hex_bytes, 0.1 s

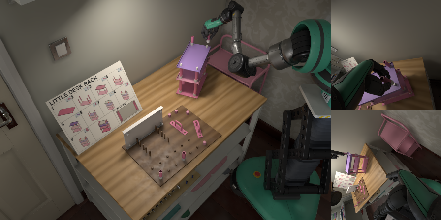R 774 898 1159, -86 13 -50, -26 72 64, 96, tips 15 -12 123, 21 106 124, 4 106 125, -13 107 122, -28 104 102. L 233 879 1354, -6 100 1, 97 6 -22, 7, tips 15 -36 124, 23 -58 125, 6 -58 125, -10 -43 56, -22 -42 51. Base. Camera 1152, -1 74 68, 100 1 0

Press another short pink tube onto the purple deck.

8008008008008008000008008008008008008008008008008008008008008008008008008007F67ED7FDFFF800800800800800800800800800800800800800800800800800800
